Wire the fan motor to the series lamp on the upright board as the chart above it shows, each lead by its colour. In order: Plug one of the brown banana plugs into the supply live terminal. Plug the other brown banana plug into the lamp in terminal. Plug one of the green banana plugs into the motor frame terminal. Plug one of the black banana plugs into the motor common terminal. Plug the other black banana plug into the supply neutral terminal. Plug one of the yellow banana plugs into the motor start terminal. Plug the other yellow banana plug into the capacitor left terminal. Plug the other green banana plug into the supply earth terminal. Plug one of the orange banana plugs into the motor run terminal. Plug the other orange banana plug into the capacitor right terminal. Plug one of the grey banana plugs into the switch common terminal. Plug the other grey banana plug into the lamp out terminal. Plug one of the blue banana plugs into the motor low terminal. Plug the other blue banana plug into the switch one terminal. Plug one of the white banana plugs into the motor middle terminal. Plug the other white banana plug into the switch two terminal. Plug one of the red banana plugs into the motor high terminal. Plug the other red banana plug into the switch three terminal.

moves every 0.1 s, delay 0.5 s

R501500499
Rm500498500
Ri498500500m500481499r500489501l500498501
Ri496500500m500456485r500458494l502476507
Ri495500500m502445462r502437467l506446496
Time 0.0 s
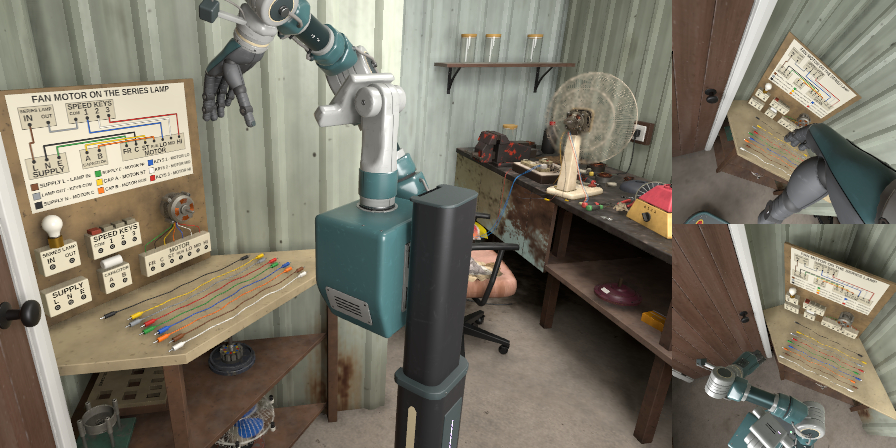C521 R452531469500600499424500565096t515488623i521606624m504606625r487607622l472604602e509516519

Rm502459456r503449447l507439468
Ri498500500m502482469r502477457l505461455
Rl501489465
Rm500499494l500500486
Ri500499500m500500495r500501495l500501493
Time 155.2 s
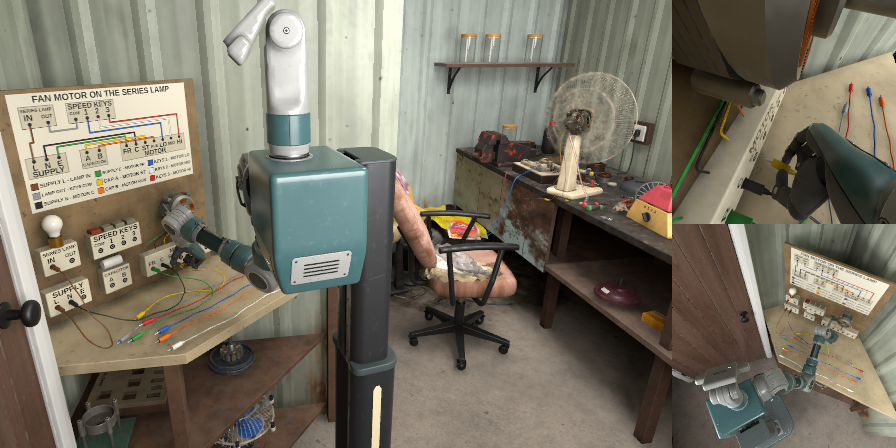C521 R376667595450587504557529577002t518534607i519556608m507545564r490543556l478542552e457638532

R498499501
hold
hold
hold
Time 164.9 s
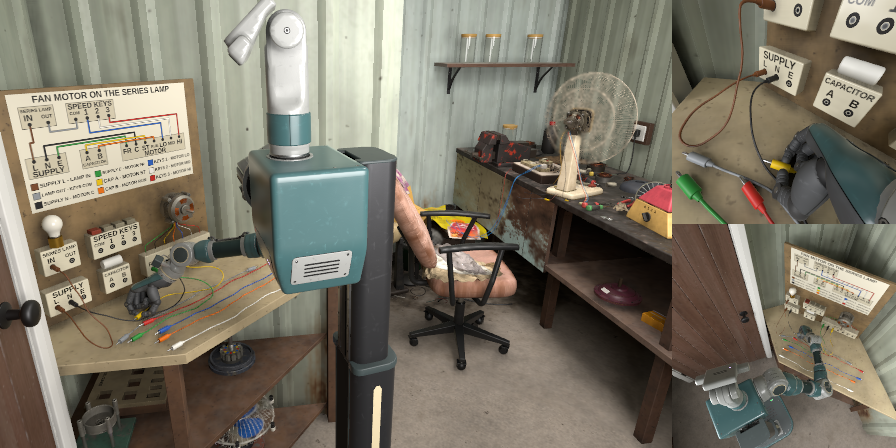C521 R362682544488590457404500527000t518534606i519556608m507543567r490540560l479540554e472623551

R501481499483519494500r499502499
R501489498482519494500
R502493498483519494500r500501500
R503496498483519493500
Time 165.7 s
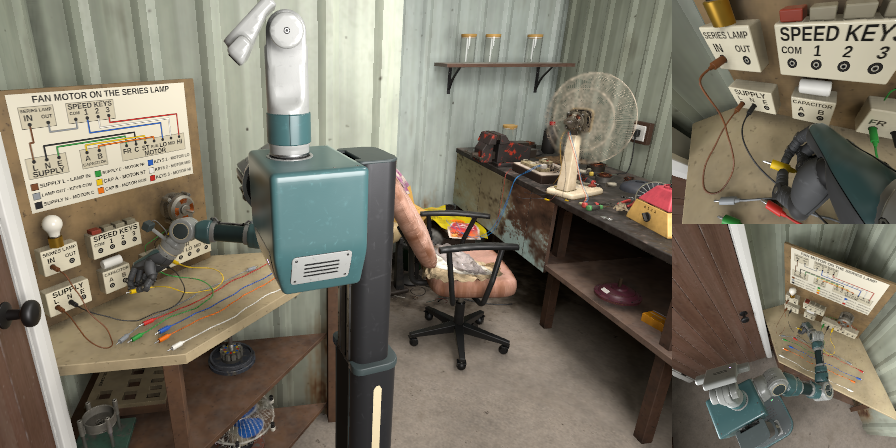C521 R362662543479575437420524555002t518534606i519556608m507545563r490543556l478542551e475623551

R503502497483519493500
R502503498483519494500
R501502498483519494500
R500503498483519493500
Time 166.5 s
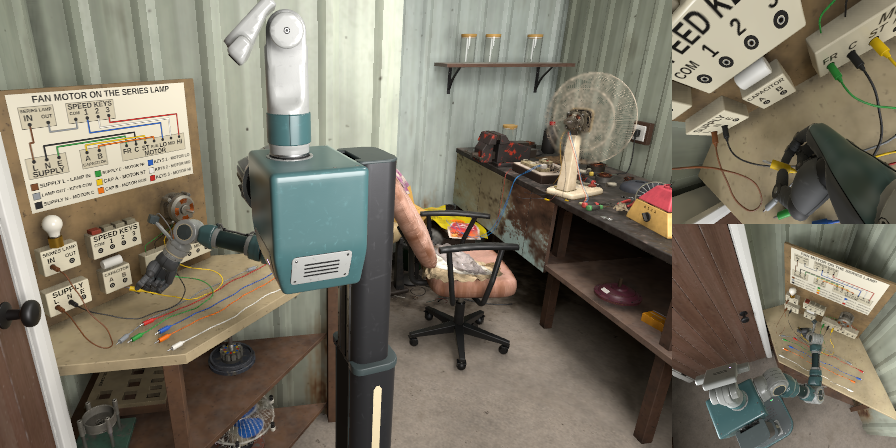C521 R362661541450545426466568565002t518534606i519556608m507545563r490543557l478542551e477632540

R484507509484519494500
R479508514485517494500
R475508517487515495500
R476505516491511497500
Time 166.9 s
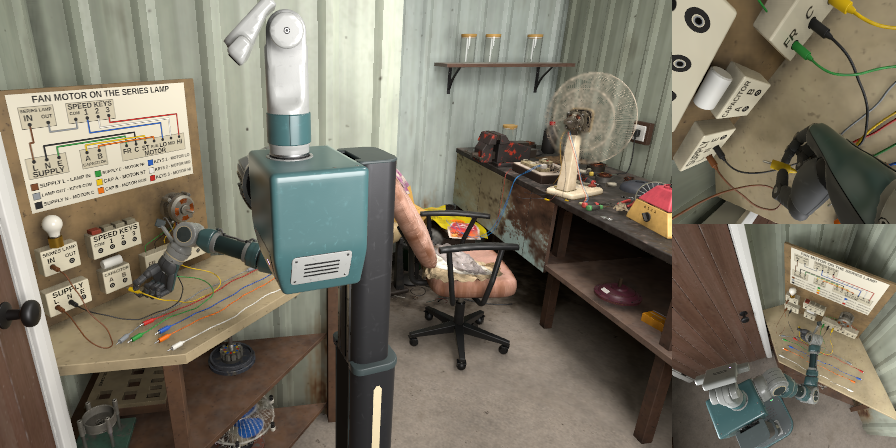C521 R361661542433533433491586551002t518534606i519556608m507545563r490543557l478542551e475636534

R482502513495506498500t500505498
R491500507
R498499502
hold
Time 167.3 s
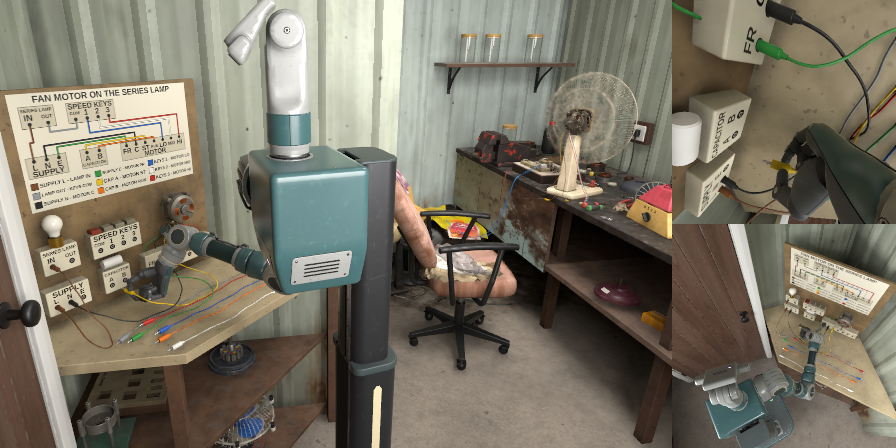C521 R354665546419525447511595528002t518534606i519556608m507545563r490543557l478542551e466639531

R501499499
hold
hold
hold
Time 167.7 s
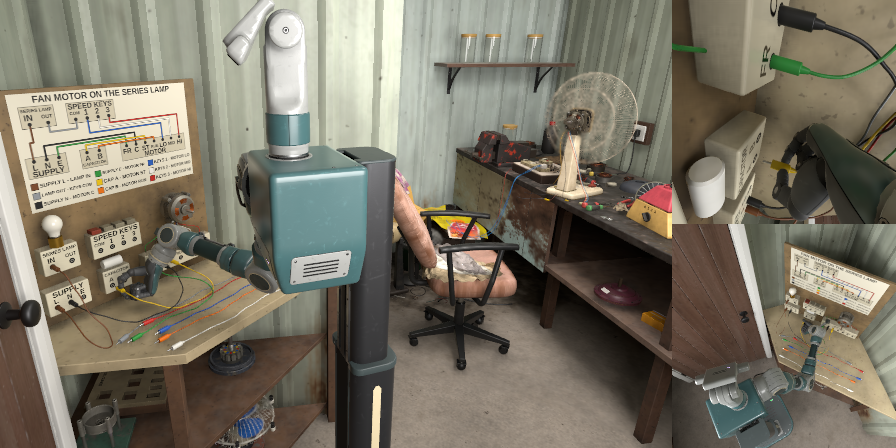C521 R345666553415523453517597517002t518534606i519556608m507545563r490543557l478542551e457638532

R502499499
hold
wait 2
R497498502499501499500
R494497504498502498500
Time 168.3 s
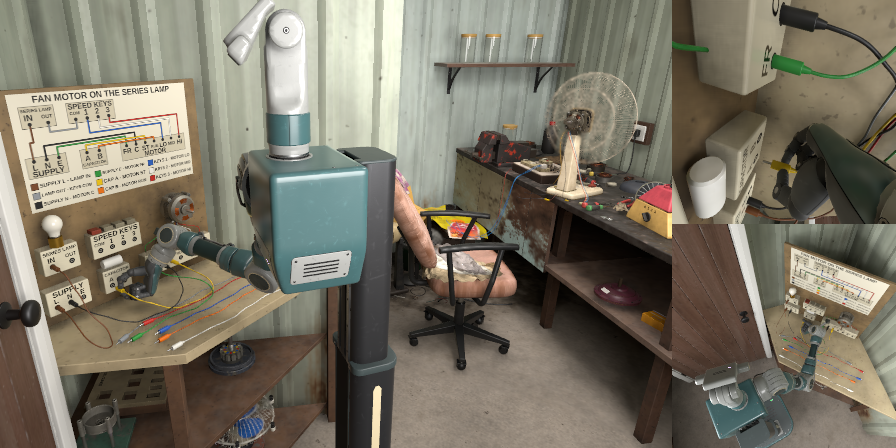C521 R345666553415523453517597517002t517534606i519556608m507545563r490543557l478542551e457638532

R494498504499502498500
R496499502
R498499501
R499499501
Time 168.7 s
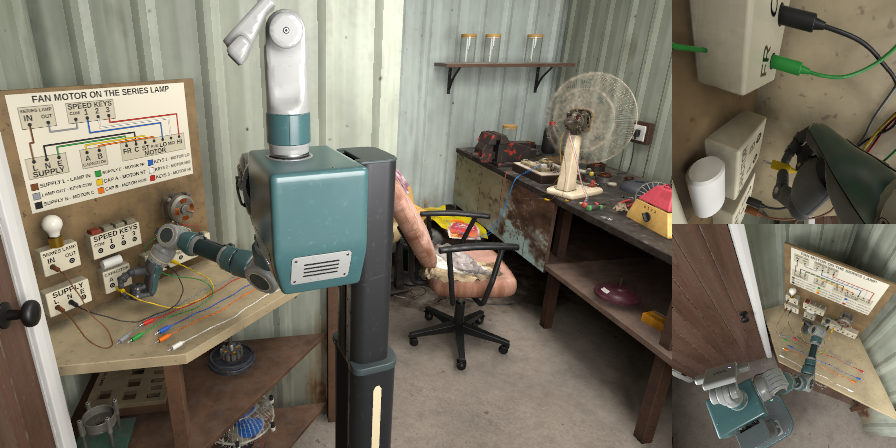C521 R345666553415523454518597517002t517534606i519556608m507545563r490543557l478542551e456638532

R499499501
hold
Ri501494497
Rt501506497i501493496
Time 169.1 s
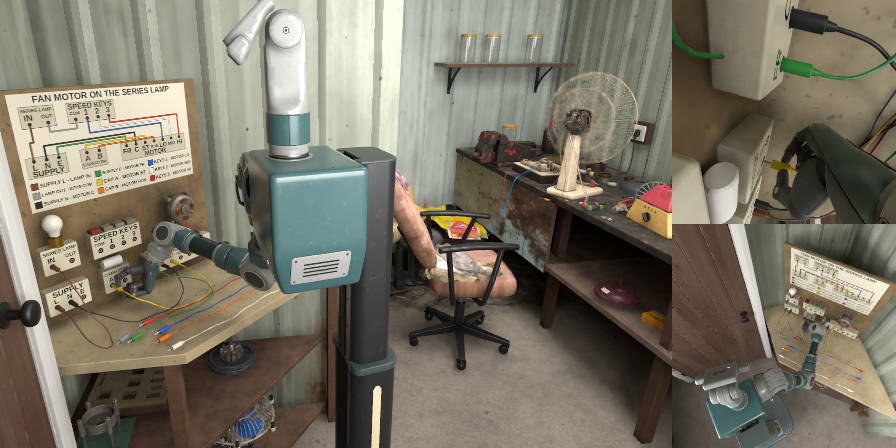C521 R343666554414525455520597515002t517534606i519556608m507545563r490543557l478542551e453637533

Rt501509496i501491495
R499499501t502516491i503485490m500499502r500500501l501499501
R498499502t504524485i505478484m500499501
R497499502t505526482i506476481r500500499
R496498503m500500499l500501499
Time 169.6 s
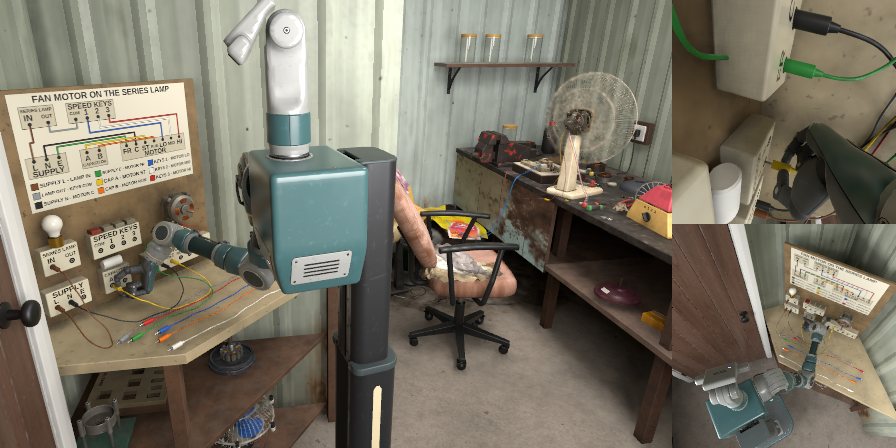C521 R342666555414525455520597515001t517534606i519556608m507545563r490543557l478542551e453637533

R494497504t505526482
R494497504i506475480m500501499
R494496504
R492496505
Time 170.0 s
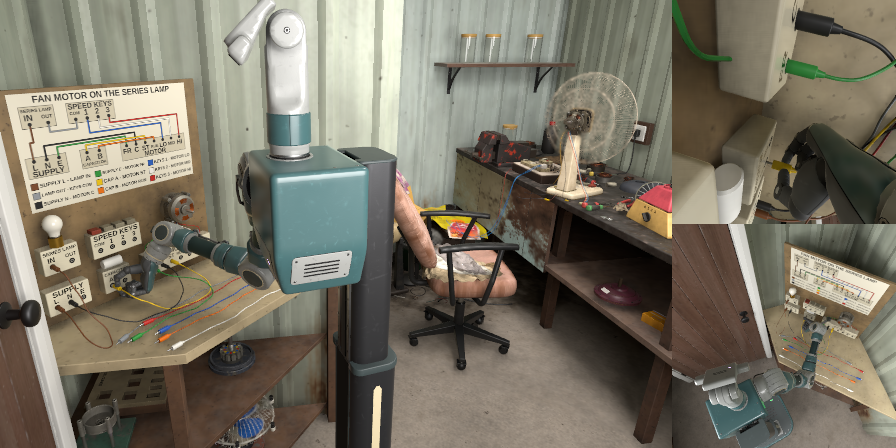C521 R342666555414525455520597515000t516535606i519556608m507544564r490543557l479541552e452636533

R491495506
R490495506
R492495505
hold
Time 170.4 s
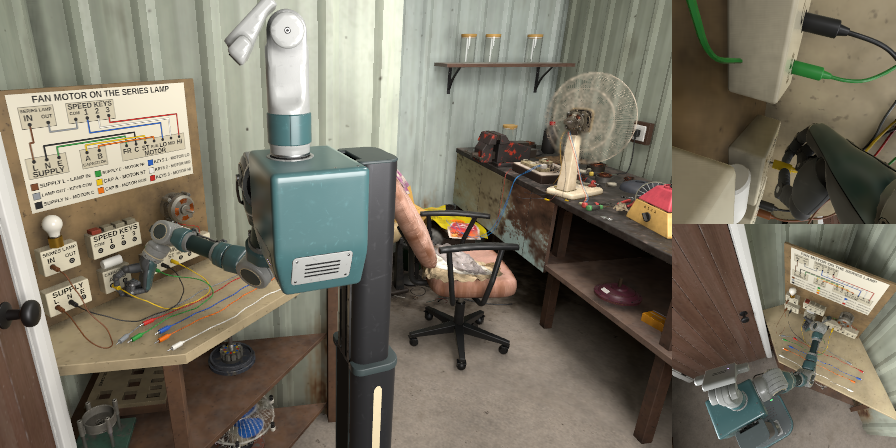C521 R341665556415525455520597515000t516536606i518556609m507545563r490543556l478542551e450636534

hold
R497496502t507523485i506476482m500500501
R500497500t505512494i503487491m500499505r500499502l500500502
R500497500t503499500i500502497m500500507r500498507l501497505
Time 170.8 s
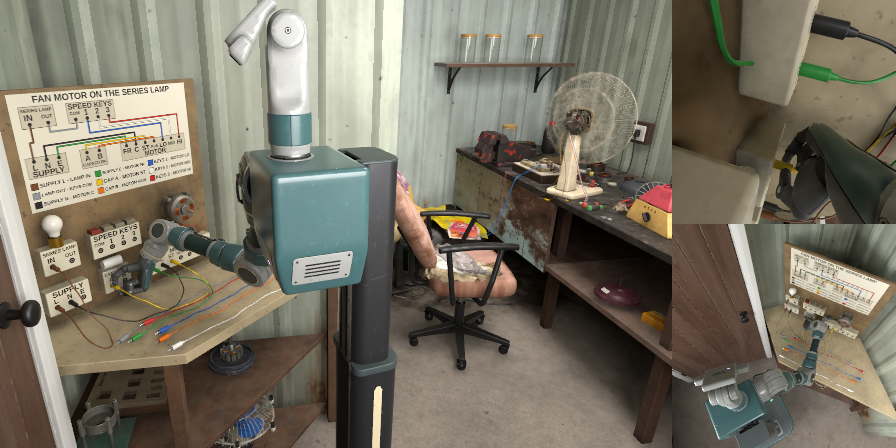C521 R339665557415525455521597515000t514537605i518557609m507545563r490543556l478542551e449635535

Rt502493501i499508499m500499509r500498509l501496506
Rt502492501i499509500l501498506
Rt501493501i499507500r500500504
R502499498t501498500i500502500m500500502
Ri500499500l500500501
R508497499502498500500t500501500
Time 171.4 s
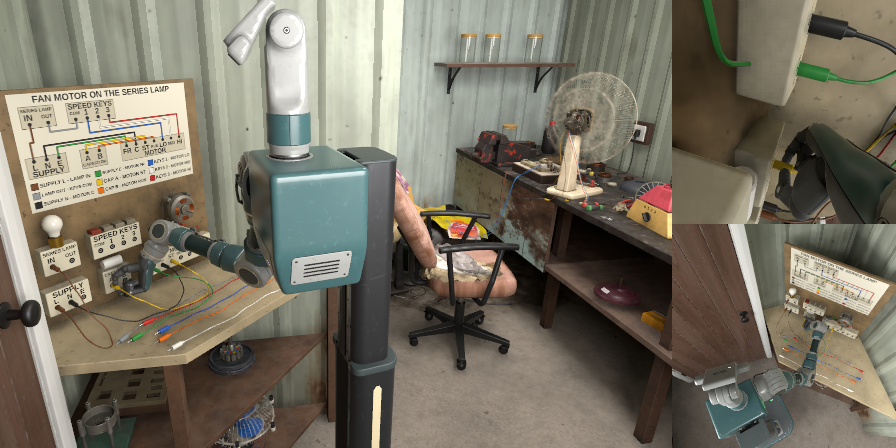C521 R339665557414525455520597515000t515536606i518557608m507544567r490541559l478541553e449635534

R520493500505496501500
R529490497509491502500
R533487488515486502500
R530488481519483503500
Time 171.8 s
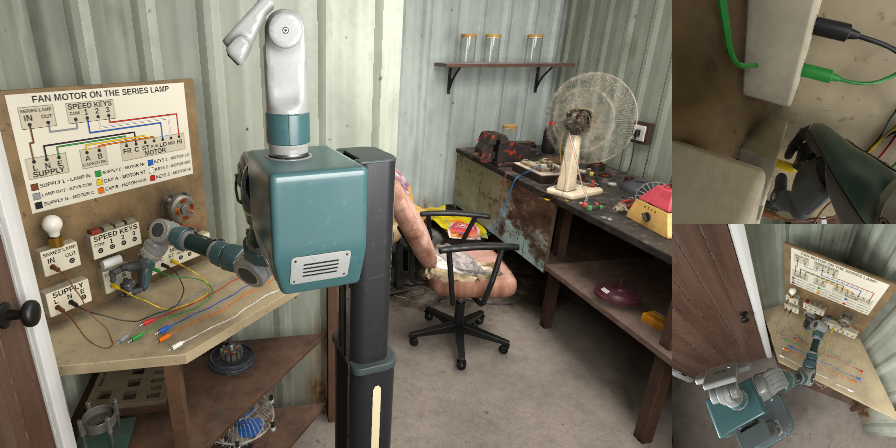C521 R339665557414525455520597515012t518529607i517566607m507544574r490540566l479539559e449635535

R525491477520481503500
R520493477519481503500
R517495477519482503500e523493508
R516496477520482503500
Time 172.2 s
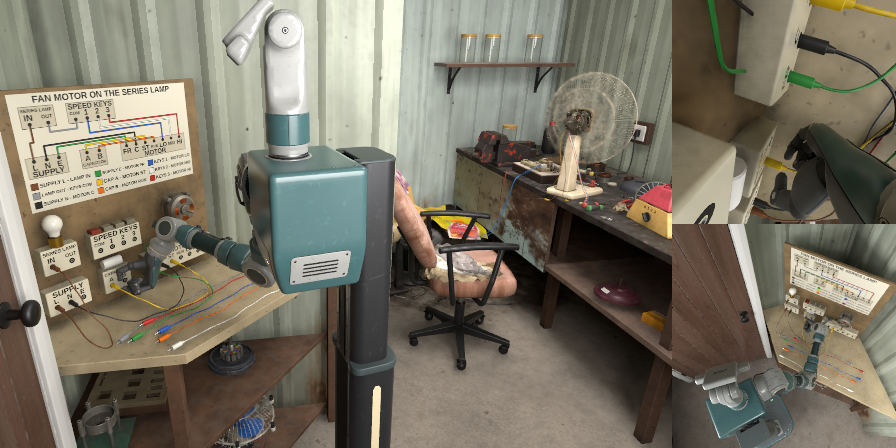C521 R346662556417527451517596524010t518529607i517565608m507544574r490540566l479539560e456636536

R515496477520481504500
R514496476520481504500
R514497475520482503500
R513498476520482503500
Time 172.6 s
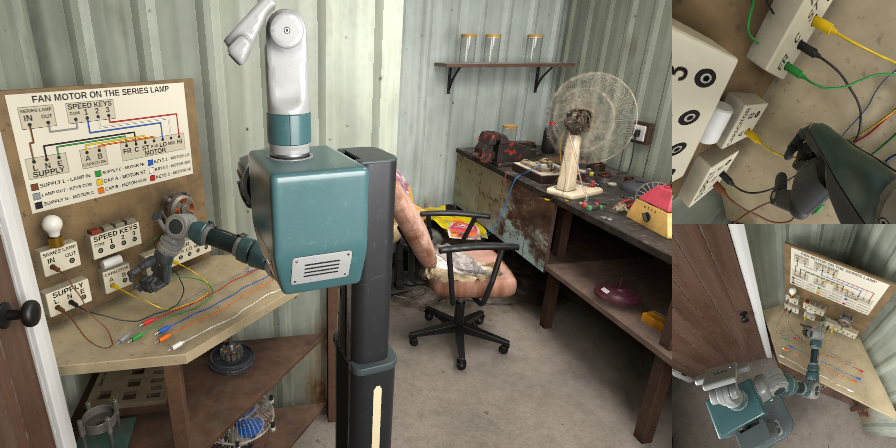C521 R358659548430540440503585553010t518529607i517565608m507544574r490540566l479539560e470635538

R512499477519482503500
R511500478519482503500
R511501479520482503500e510489510
R510502481520482503500
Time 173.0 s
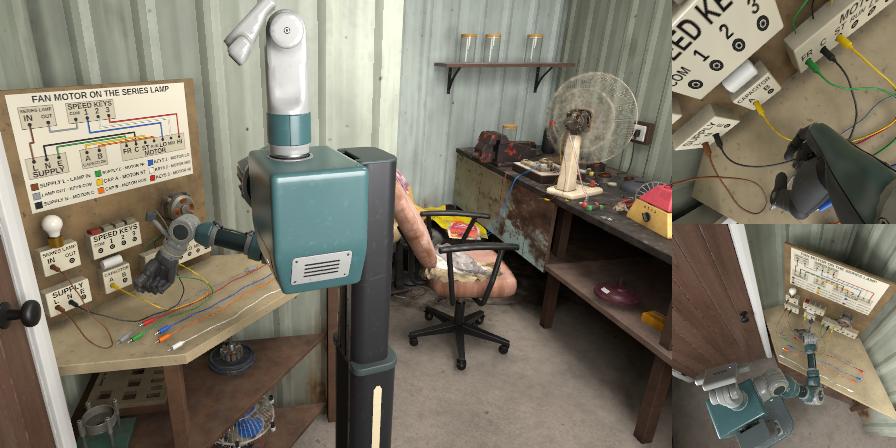C521 R366658536447557438478562576010t518529607i517565608m507544574r490540566l479539560e480631541

R508505484520482503500
R506509489519482503500
R503512494517484503500
R500515498514487502500
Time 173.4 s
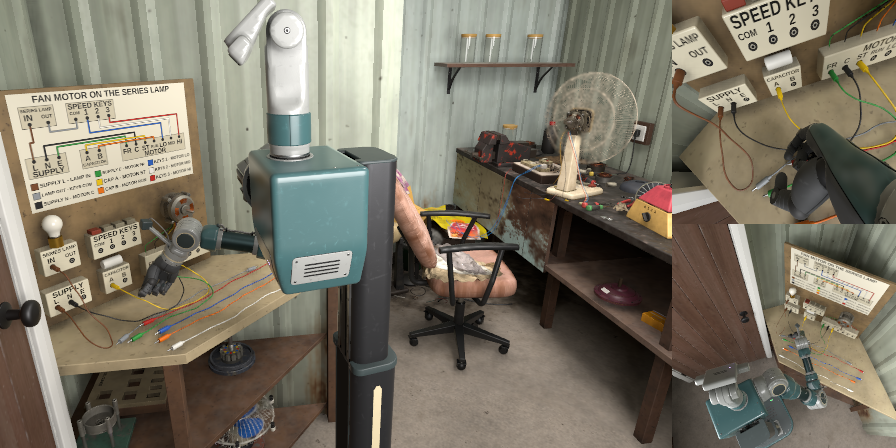C521 R371658528459571443457540581010t518529607i517565608m507544574r490540566l479539560e484628543

R500517499510491501500
R500513499506495501500
R501506499502498501500
hold
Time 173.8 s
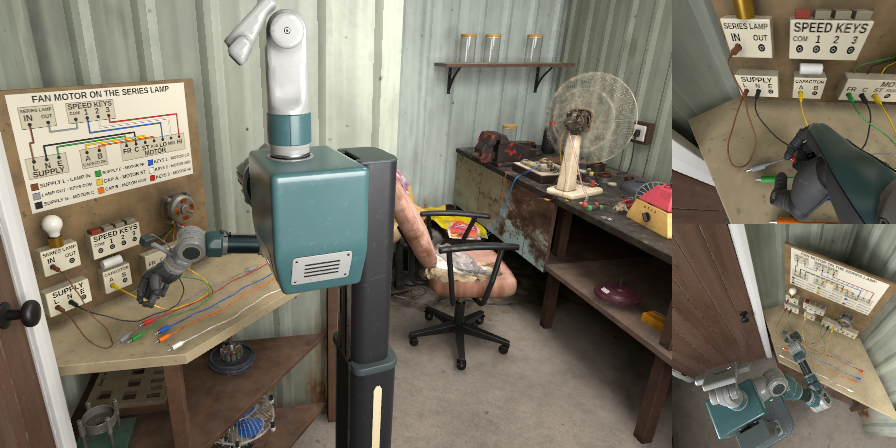C521 R375661522469585457434513574010t518529607i517565608m507544574r490540566l479539560e487624547

hold
hold
hold
hold
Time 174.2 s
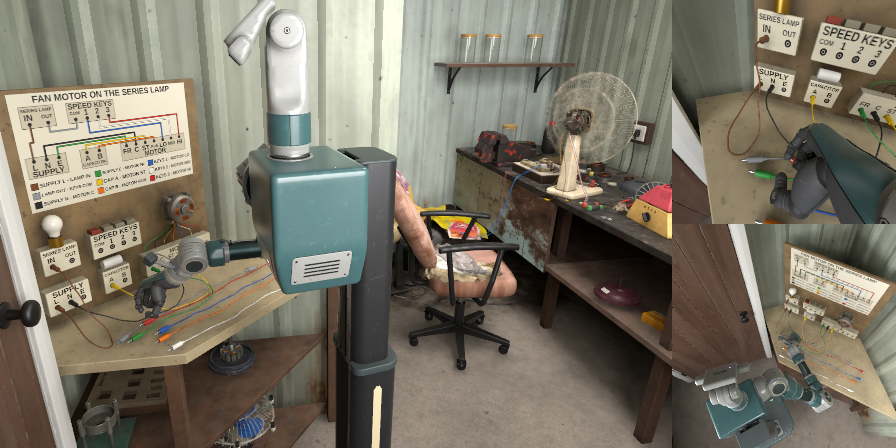C521 R375668522473590467423500564010t518529607i517565608m507544574r490540566l479539560e487623548

R499499499
hold
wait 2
R498505497
R495511494e494505497
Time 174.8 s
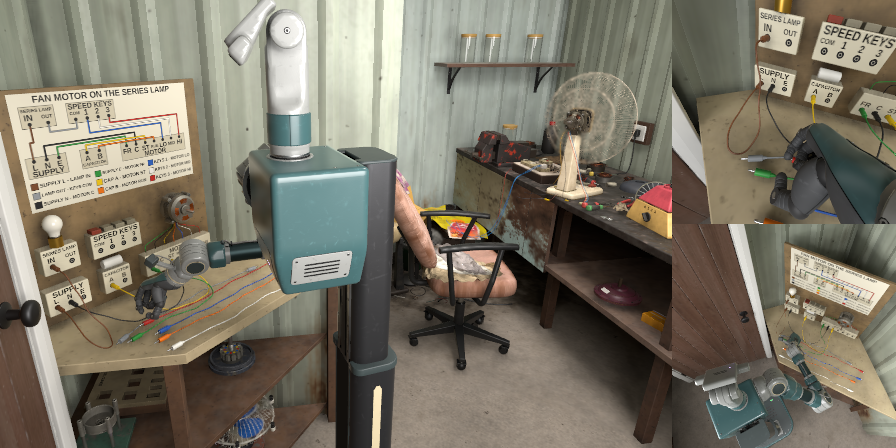C521 R375668522472590466423500564010t518529607i517565608m507544574r490540566l479539560e488623548

R493518491e492509493
R492522490e492512489
R494522492e494512489
R496519494501501500500e495509491
R498514496
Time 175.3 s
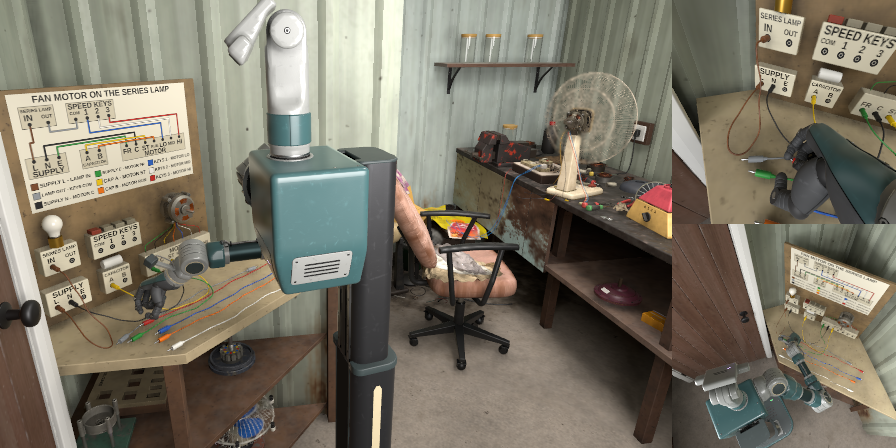C521 R374669522472590466423500564010t518529607i517565608m507544574r490540566l479539560e487623547

R499510498
hold
hold
Rt500501500i501497500
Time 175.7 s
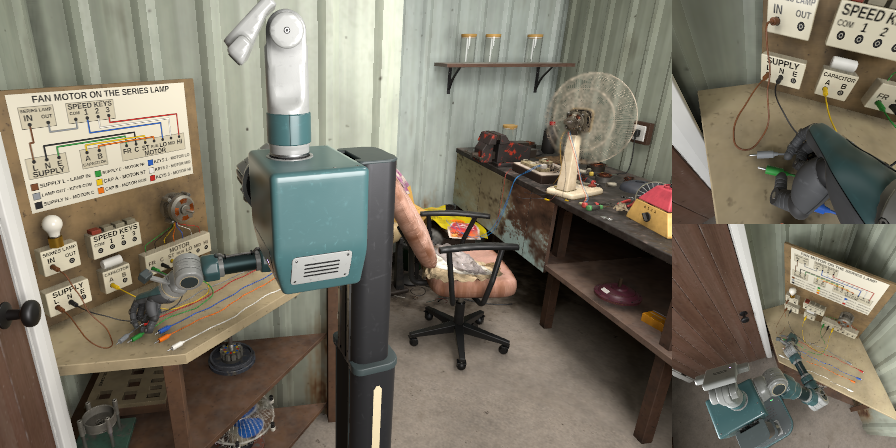C521 R371678519472590466423500564010t518529607i517565608m507544574r490540566l479539560e484628543

Rt500504500i501495500
hold
Ri500495500
Rt499502500i500495500
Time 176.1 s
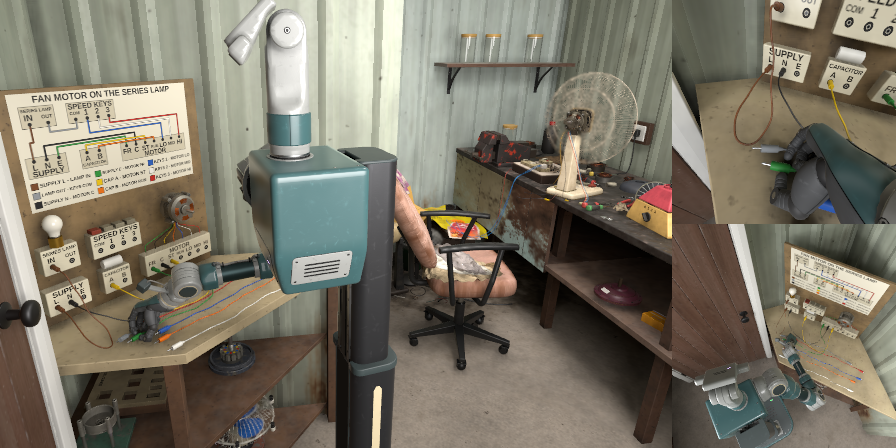C521 R370682518472590467424500565010t518530606i518565608m507544574r490540566l479539560e483630541

Rt499502500i500495500
R501501499t499499500i500499500
Rt500503498i501496498m500500499r500500499l500500499
Rt501507496i502492495m500500497r500500497l501500497
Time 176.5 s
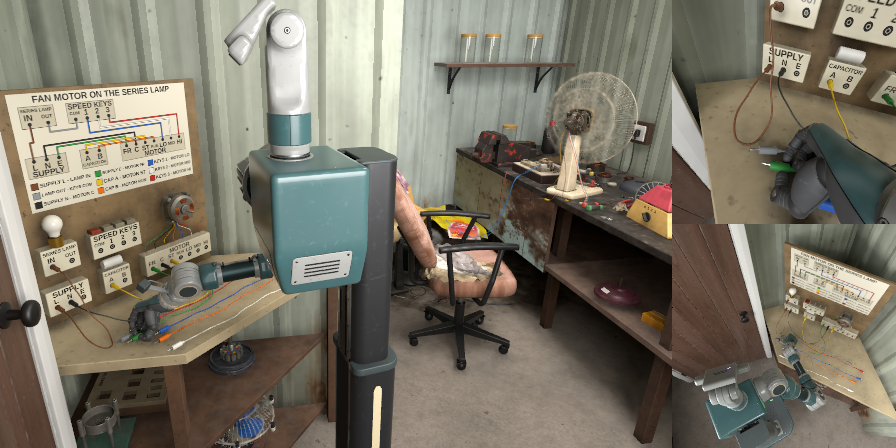C521 R370682518472590467424500565005t518532606i518561608m507544574r490540566l479539560e483630541

Rt501510496i502490495
Rm500500497r500500497l501501497
Rm500500497r500500497l501500497
Rm500500497r500500497
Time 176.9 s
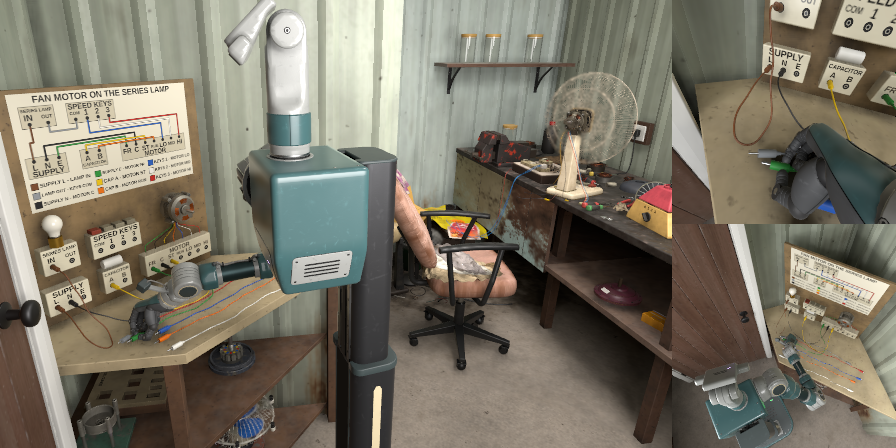C521 R370682518472590467424500565003t518533607i518558608m507544574r490540566l479539560e483630541

Rt500509495m500500497r500500497l500500498
Rm500500497r500500497l500500498
R500498499
R500486499499501500500i501491496m500500497r500501498l500501498
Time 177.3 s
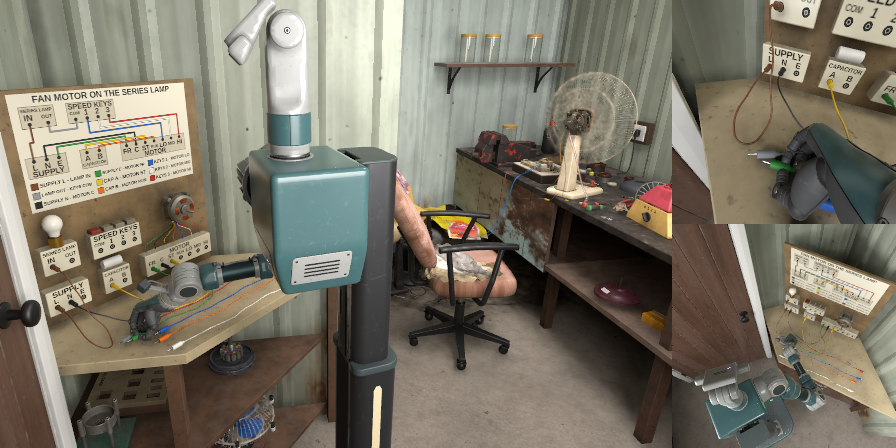C521 R371682518472590467424500565001t518534606i519556607m507544571r490540563l479539556e483630541

R500472499498503500500t501508496i501492496m500500497r500501498
R500460499495511500500t500505498i500495498
R500457499492518499500t500504498i501496498m500501498r499501499l500501499e495509490
R497466501490522498500i501495498e489515484
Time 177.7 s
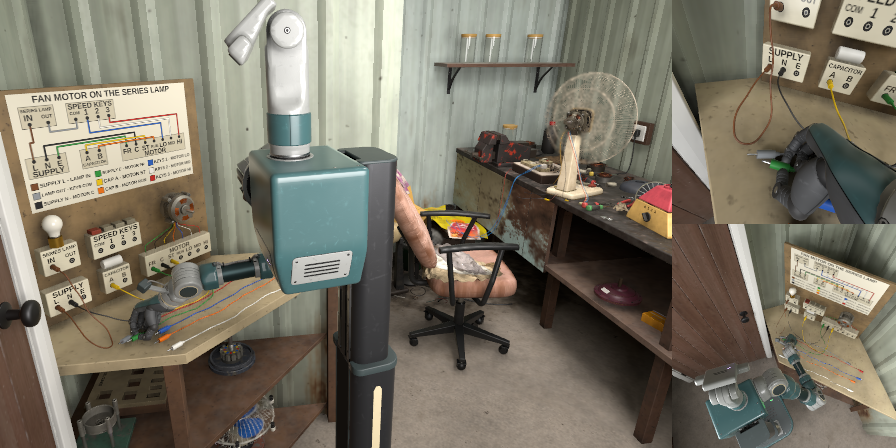C521 R371682518472590467424500565000t518535606i519556607m507544567r490540560l479539553e483630541

R494480505489524498500t500506497i501494497r499501499l500501500e485518478
R490490507489525499500t500507497i501493497r500502499l500501500e481519474
R489496508490525498500t501504498i501496498e478518474
R488499509490525498500e475516475
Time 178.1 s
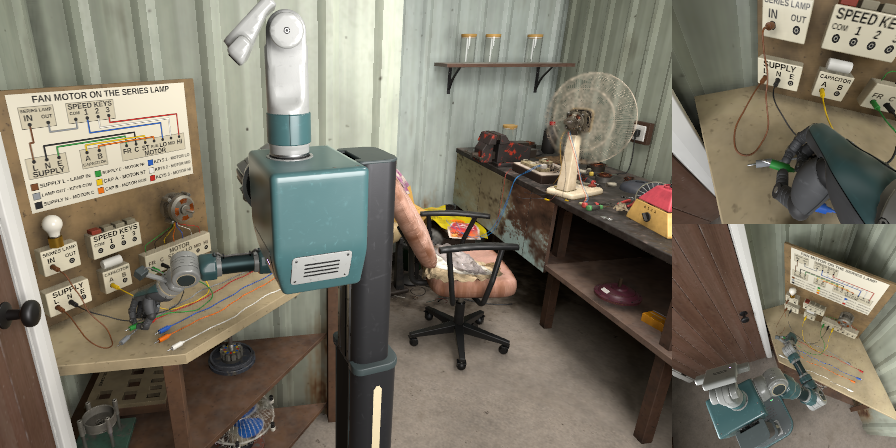C521 R370669518468588466432504573001t518534606i519556608m507544564r490541557l479540552e483631540

R487500510489525498500e473514475
R486501510489525498500t500505498m500500501e471512476
R485502510489525499500e469509477
R483504510490525499500
